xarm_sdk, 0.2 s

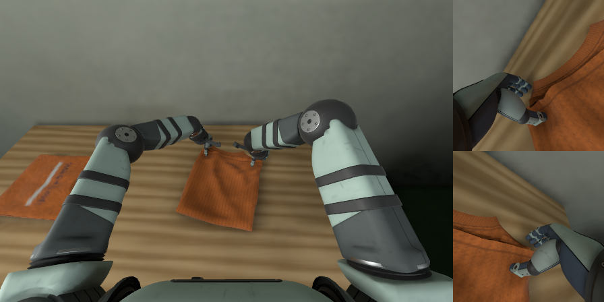R 569 -138 21, -6 11 -99, 78 -62 -11, 58, tips 13 4 104, 17 74 105, 3 75 105, -11 75 102. L 637 89 18, -14 2 -99, -98 15 14, 56, tips 13 -5 104, 18 -74 106, 3 -74 105, -11 -74 102. Base. Head 0 52. Camera 131 0 654, 61 0 -79, 0 -100 0
right.set_servo_cartesian([568.6, -138.2, 21.2, -173.4, -2.8, 51.0])
right.set_gripper_position(611)
right.move_thumb(13.1, 4.2, 104.1)
right.move_index(17.4, 74.3, 105.3)
right.move_middle(3.2, 75.2, 104.8)
right.move_ring(-10.6, 75.3, 102.3)
left.set_servo_cartesian([637.1, 88.6, 17.8, 171.9, -0.2, -98.9])
left.set_gripper_position(594)
left.move_thumb(12.6, -4.8, 104.4)
left.move_index(17.5, -73.7, 105.6)
left.move_middle(3.4, -73.7, 105.0)
left.move_ring(-10.8, -74.2, 102.3)
base.move(0.0, 0.0, 0.0)
head.move(-0.1, 51.9)

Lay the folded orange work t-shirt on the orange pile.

right.set_servo_cartesian([571.3, -134.2, 21.4, -172.8, -1.8, 59.0])
right.set_gripper_position(614)
right.move_thumb(13.0, 4.3, 104.1)
right.move_index(17.5, 74.8, 106.0)
right.move_ring(-10.6, 75.5, 102.3)
left.set_servo_cartesian([637.1, 88.7, 17.7, 171.9, -0.2, -98.9])
left.set_gripper_position(589)
left.move_thumb(12.7, -5.4, 104.5)
left.move_index(17.5, -74.3, 105.0)
left.move_middle(3.4, -73.9, 105.0)
left.move_ring(-10.7, -74.4, 102.3)
base.move(0.2, 0.0, 0.0)
head.move(0.1, 52.0)
